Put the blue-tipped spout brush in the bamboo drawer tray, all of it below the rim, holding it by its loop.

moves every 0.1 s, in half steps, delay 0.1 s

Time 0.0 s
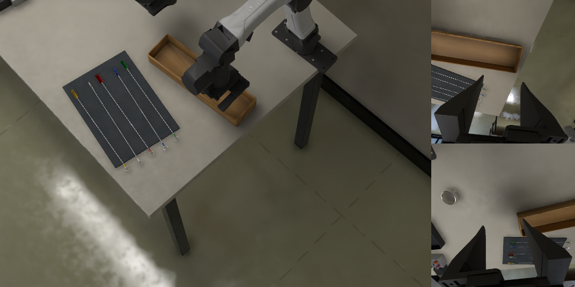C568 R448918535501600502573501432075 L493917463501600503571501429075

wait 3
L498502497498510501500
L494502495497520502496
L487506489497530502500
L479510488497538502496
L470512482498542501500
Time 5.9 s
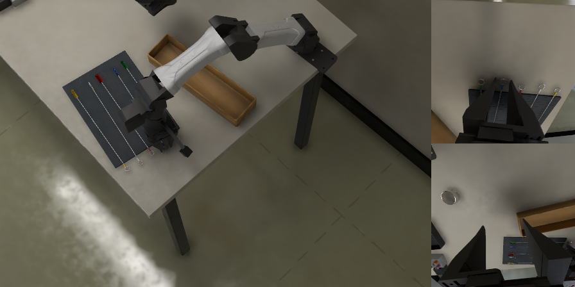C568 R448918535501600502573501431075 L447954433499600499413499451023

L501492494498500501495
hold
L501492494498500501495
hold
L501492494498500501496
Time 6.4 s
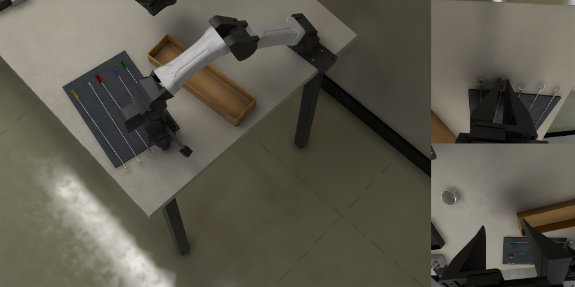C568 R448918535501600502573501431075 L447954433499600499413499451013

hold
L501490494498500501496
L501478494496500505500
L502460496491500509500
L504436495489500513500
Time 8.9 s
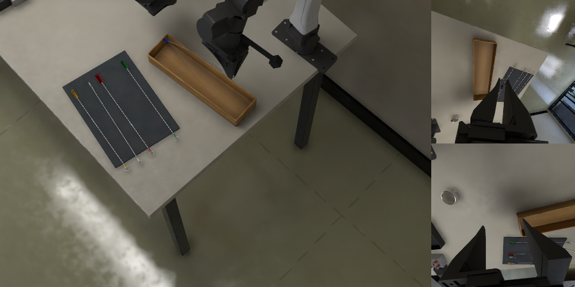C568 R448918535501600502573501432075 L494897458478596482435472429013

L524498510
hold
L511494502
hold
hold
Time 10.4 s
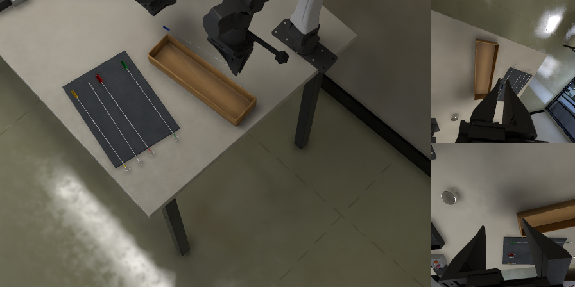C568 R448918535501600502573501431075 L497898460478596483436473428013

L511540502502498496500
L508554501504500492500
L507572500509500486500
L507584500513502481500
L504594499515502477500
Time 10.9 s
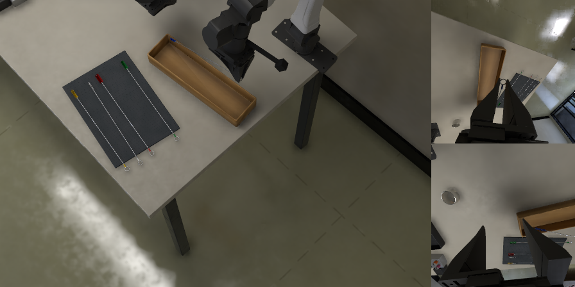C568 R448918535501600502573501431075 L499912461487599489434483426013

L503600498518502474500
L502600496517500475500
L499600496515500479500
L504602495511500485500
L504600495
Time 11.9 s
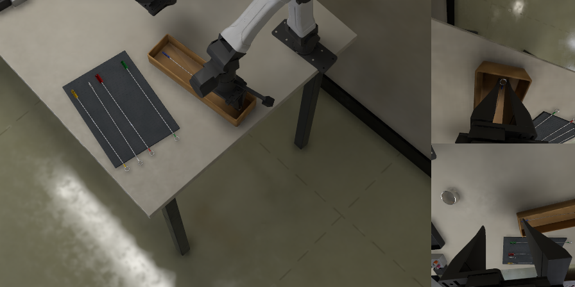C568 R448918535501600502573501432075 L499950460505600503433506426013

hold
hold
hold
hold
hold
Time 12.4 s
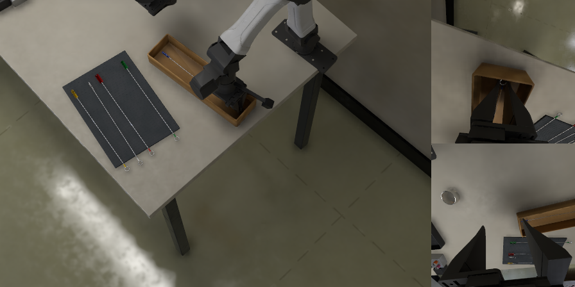C568 R448918535501600502573501431075 L499951460505600503433506426013

hold
hold
hold
hold
hold
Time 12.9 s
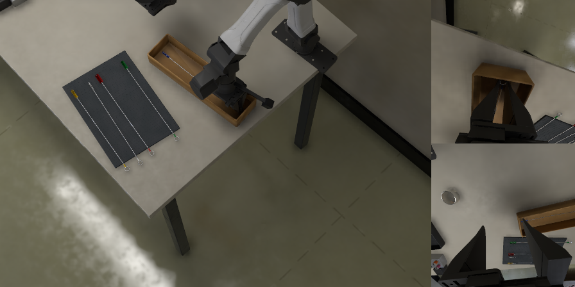C568 R448918535501600502573501431075 L499951460505600503433506426013

hold
L506508501500500497510
hold
hold
L504492499
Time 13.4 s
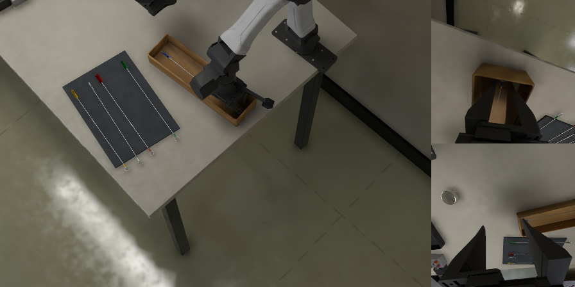C568 R448918535501600502573501431075 L499951460505600503433506426023

L503470498
L499434498
L495402496
L495384494
L498386494495500504540
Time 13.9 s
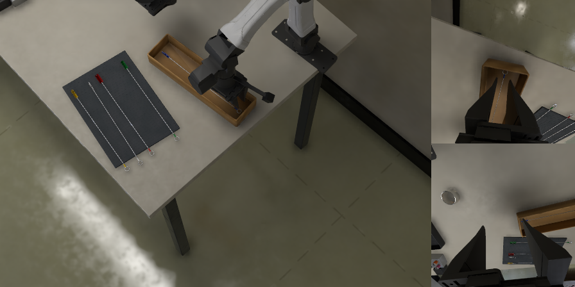C568 R448918535501600502573501431075 L499940461508600505433509426023

L500406497497500502540
L502434499498500501537
L503460500
hold
hold
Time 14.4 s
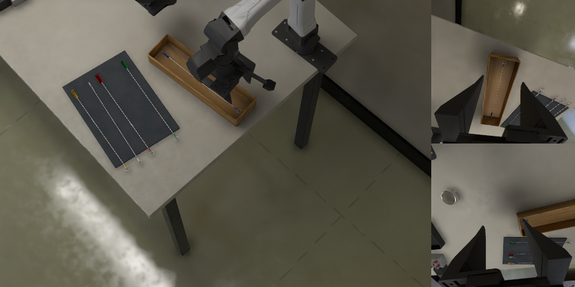C568 R448918535501600502573501431075 L499925461507600504433508426075

hold
L500488497
hold
hold
hold
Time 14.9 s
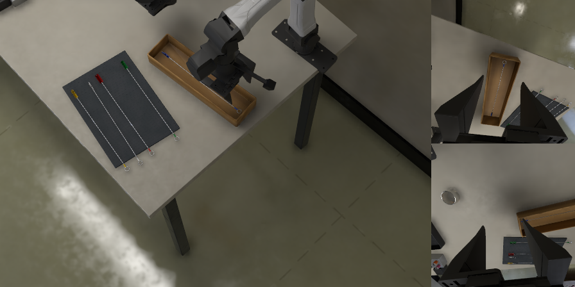C568 R448918535501600502573501431075 L499925461507600504433508426075

hold
hold
hold
hold
hold
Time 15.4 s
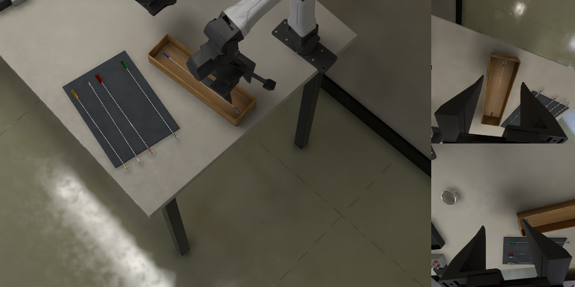C568 R448918535501600502573501431075 L499924461507600504433508426075

hold
hold
hold
hold
hold
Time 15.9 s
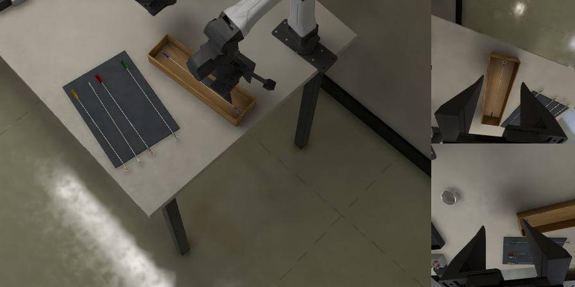C568 R448918535501600502573501431075 L499924461507600504433508426075

hold
hold
hold
hold
hold
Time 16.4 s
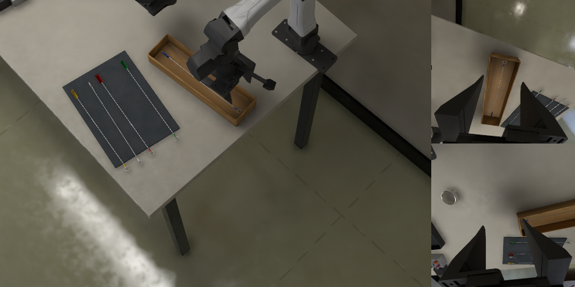C568 R448918535501600502573501431075 L499924461507600504433508426075

done
